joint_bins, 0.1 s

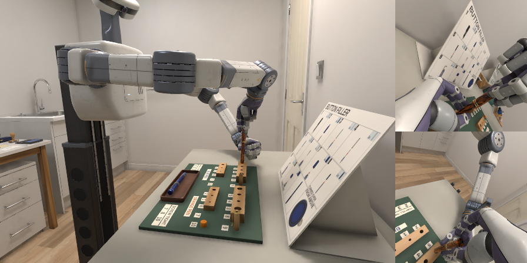R joints 84 18 -86 71 117 -72 -62, 548 28 965, -3 0 -100, -35 94 1, 21, tips 15 29 125, 24 65 125, 6 65 125, -10 40 66, -22 39 60. L joints 73 34 -122 72 44 50 124, 549 33 888, -39 -92 1, -92 39 8, 8, tips 16 -34 124, 24 -57 126, 6 -58 125, -10 -43 56, -22 -41 51. Torso joints 695. Base. Camera 570 -825 1121, -22 96 -18, 97 22 -3

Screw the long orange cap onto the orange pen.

128 112 130 103 128 99 88 55 128 128 128 128 128 128 128 128 128 128 128 128 128 128 128 128 128 128 128 128 128 128 0 128 128 128 128 128 128 128 128 128 128 128 128 128 128 128 128 128 128 128
